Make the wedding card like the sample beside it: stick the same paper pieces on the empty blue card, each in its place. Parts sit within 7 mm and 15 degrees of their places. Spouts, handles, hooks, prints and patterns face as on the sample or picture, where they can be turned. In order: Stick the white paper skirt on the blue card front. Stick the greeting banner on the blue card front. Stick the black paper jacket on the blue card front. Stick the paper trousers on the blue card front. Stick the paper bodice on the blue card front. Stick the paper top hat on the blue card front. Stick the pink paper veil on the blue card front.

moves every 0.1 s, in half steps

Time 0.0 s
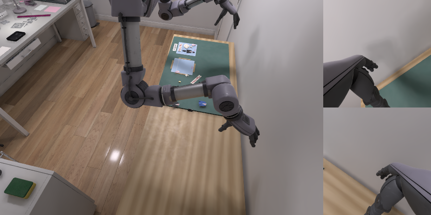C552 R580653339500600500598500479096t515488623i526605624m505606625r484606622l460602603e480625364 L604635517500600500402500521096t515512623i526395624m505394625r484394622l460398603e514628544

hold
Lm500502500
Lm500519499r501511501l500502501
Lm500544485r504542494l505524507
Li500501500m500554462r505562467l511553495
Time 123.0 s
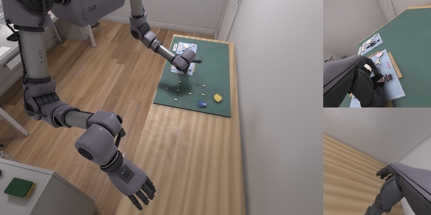C552 R485654291500600500584500446096t515488623i526605624m505606625r484606622l460602603e400625349 L549707495500600500500500400019t516478608i523431609m505455563r488457556l472460551e475633494

L496502500t500493499i499507499
L497500499i499506499
L499496498t500494498
L499496498t500495498i499504498
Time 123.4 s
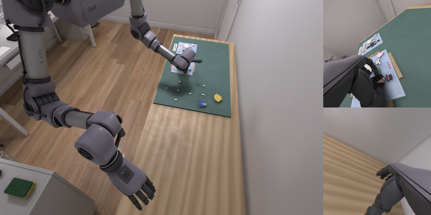C552 R485653291500600500584500446096t515488623i526605624m505606625r484606622l460602603e400625349 L549706495500600500500500400019t515478609i523431610m505455562r488457556l472460551e475633494

L500496500m500500501r500500501
hold
L500498500l500500501
L500498500
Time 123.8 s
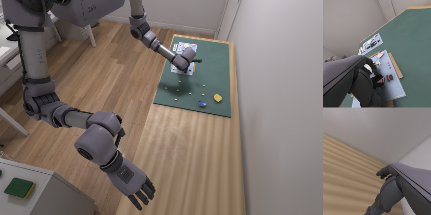C552 R485653291500600500584500446096t515488623i526605624m505606625r484606622l460602603e400625349 L549705495500600500500500400019t515477608i523431610m505455563r488457556l472460552e475633494

hold
hold
L504500498500502500500
L506500499500504500500
L506502499
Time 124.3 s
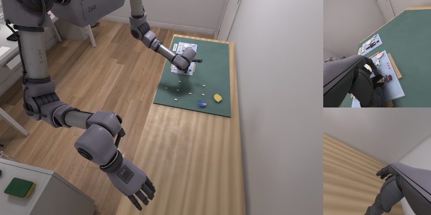C552 R485653291500600500584500446096t515488623i526605624m505606625r484606622l460602603e400625349 L550705495500600500498500400019t515477608i523431610m505455563r488457556l472460552e475633494

L502504499
L497510499
L496514500
hold
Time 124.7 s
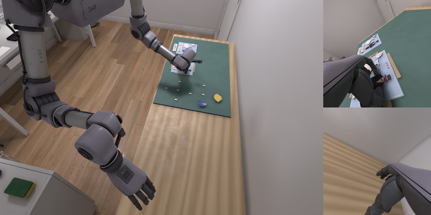C552 R485653291500600500584500446096t515488623i526605624m505606625r484606622l460602603e400625349 L550707495500600500498500400019t515477608i523431609m505455563r488457556l472460552e475633494

L496510500
hold
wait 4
L497504499
L498500501
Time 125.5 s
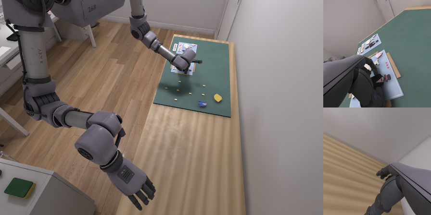C552 R485654291500600500584500446096t515488623i526605624m505606625r484606622l460602603e400625349 L550707495500600500498500400019t515477608i523431609m505455563r488457556l472460552e475633494

L498498501
L500498500
L500498500
hold
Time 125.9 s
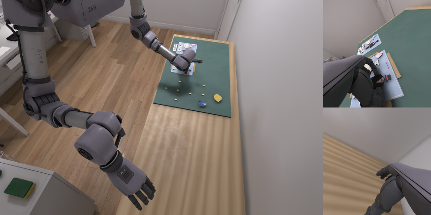C552 R485653291500600500584500446096t515488623i526605624m505606625r484606622l460602603e400625349 L550706495500600500498500400019t515477608i523431609m505455563r488457556l472460552e475633494

Lt502496499m500500501r500500501
hold
Lt502497499i500504499
Lt500499500i500501500r500500499
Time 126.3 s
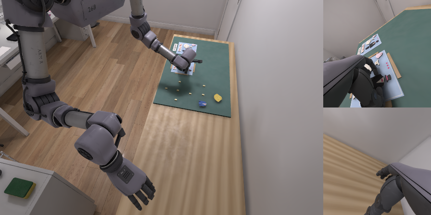C552 R485653291500600500584500446096t515488623i526605624m505606625r484606622l460602603e400625349 L550706495500600500498500400019t516477608i523431609m505455564r488457557l472460552e475633494

Lt499500500i500499500m500500499r500500499
Lt499501500
Li500498500
Lt500502500i500498500
Li500498500m500500501r500500501
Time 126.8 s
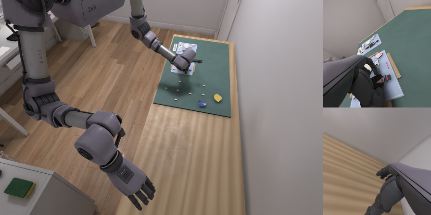C552 R485653291500600500584500446096t515488623i526605624m505606625r484606622l460602603e400625349 L550706495500600500498500400021t515479608i523429609m505455563r488457556l472460552e475633494

Lm500501505r500502504l500502503
Li500499500m500502507r500501505l501502505
Lm500501507r500501505l500502505
Lm500500505r500501505l500501504
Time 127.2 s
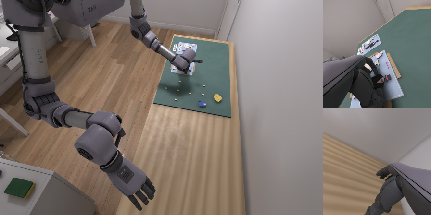C552 R485653291500600500584500446096t515488623i526605624m505606625r484606622l460602603e400625349 L550706495500600500498500400022t515480608i523428609m505457571r489459562l473462557e475633494

Lm500499503r500501504
Lm500499502r500501503
Ll500500501
Lm500500501
L500498500
L500492500
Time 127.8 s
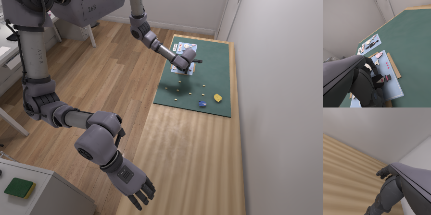C552 R485653291500600500584500446096t515488623i526605624m505606625r484606622l460602603e400625349 L550706495500600500498500400023t515480608i523428609m505456574r489460566l473463559e475633494

L500488500
L500490500
hold
hold
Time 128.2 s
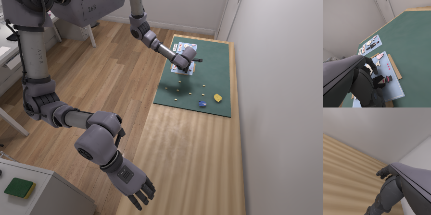C552 R485653291500600500584500446096t515488623i526605624m505606625r484606622l460602603e400625349 L550704495500600500498500400022t515480608i523428609m505456574r489460566l473463559e475633495

hold
L496498500t501496500i500503500
L493496499t500495500i499505500
L493498499
Li500505500
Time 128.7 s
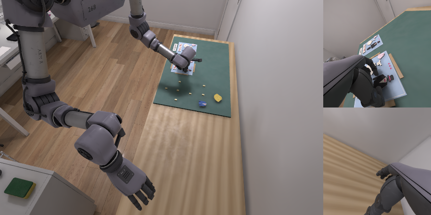C552 R485653291500600500584500446096t515488623i526605624m505606625r484606622l460602603e400625349 L549704495500600500498500400016t515475608i523432609m505456574r489460566l473463559e474633495

Lt500499500i499504500
Lt500499500i499504500
Lt500498500i499505500
Lt500496500
